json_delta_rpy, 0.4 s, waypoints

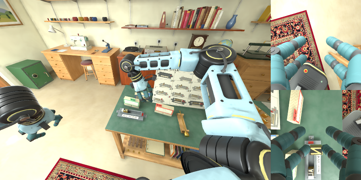R 413 -280 219, -30 -36 -88, -77 64 0, 32, tips 19 -24 131, 19 24 131, -19 17 131, -19 -18 131. L 475 195 221, 39 26 -88, 55 -84 0, 32, tips 19 24 131, 19 -24 131, -19 -24 131, -19 24 131. Base. Head -29 40. Camera 127 -42 580, 67 -37 -64, -48 -88 0

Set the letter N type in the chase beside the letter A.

{"right": {"position": {"x": 1.6, "y": 0.9, "z": -0.3}, "rotation": {"roll": -0.1, "pitch": 0.1, "yaw": 0.0}, "thumb": {"thumb_x": 0.0, "thumb_y": -0.2, "thumb_z": 0.0}, "index": {"index_x": 0.0, "index_y": 0.2, "index_z": -0.8}, "middle": {"middle_x": 0.0, "middle_y": -14.7, "middle_z": -5.2}, "ring": {"ring_x": 0.0, "ring_y": 14.6, "ring_z": -5.2}}, "left": {"position": {"x": 1.6, "y": 0.9, "z": -1.1}, "rotation": {"roll": -0.1, "pitch": 0.1, "yaw": 0.0}, "grip": 0.28, "index": {"index_x": 0.0, "index_y": 0.4, "index_z": -0.1}, "middle": {"middle_x": 0.0, "middle_y": -0.3, "middle_z": -0.1}, "ring": {"ring_x": 0.0, "ring_y": 0.1, "ring_z": 0.0}}, "head": {"pan": 0.1, "tilt": 0.0}}
